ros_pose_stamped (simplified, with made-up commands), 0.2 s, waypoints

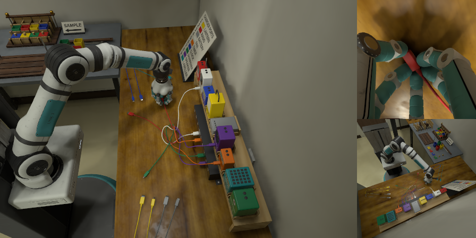R 541 373 15, 0 4 -100, 12 -99 -4, 24, tips 0 -31 146, 13 -4 146, 8 11 146, -9 12 146, -13 -4 146. Base. Camera 508 -465 906, 8 62 -78, 99 -12 1
pose: {position: {x: 0.5413, y: 0.3731, z: 0.0149}, orientation: {x: -0.998, y: -0.060, z: 0.000, w: 0.020}}
gripper: {position: 0.0240}
thumb: {thumb_x: 0.0000, thumb_y: -0.0313, thumb_z: 0.1459}
index: {index_x: 0.0132, index_y: -0.0038, index_z: 0.1460}
middle: {middle_x: 0.0084, middle_y: 0.0115, middle_z: 0.1459}
ring: {ring_x: -0.0085, ring_y: 0.0117, ring_z: 0.1460}
little: {little_x: -0.0132, little_y: -0.0039, little_z: 0.1463}
base: {forward: 0.0000, left: 0.0000, turn_left: 0.000}

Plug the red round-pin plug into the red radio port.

pose: {position: {x: 0.5417, y: 0.3700, z: 0.0207}, orientation: {x: -0.998, y: -0.060, z: 0.002, w: 0.014}}
gripper: {position: 0.0018}
thumb: {thumb_x: 0.0000, thumb_y: -0.0248, thumb_z: 0.1444}
index: {index_x: 0.0046, index_y: -0.0018, index_z: 0.1416}
middle: {middle_x: 0.0038, middle_y: 0.0054, middle_z: 0.1419}
ring: {ring_x: -0.0040, ring_y: 0.0057, ring_z: 0.1419}
little: {little_x: -0.0056, little_y: -0.0019, little_z: 0.1418}
base: {forward: 0.0000, left: -0.0006, turn_left: 0.000}
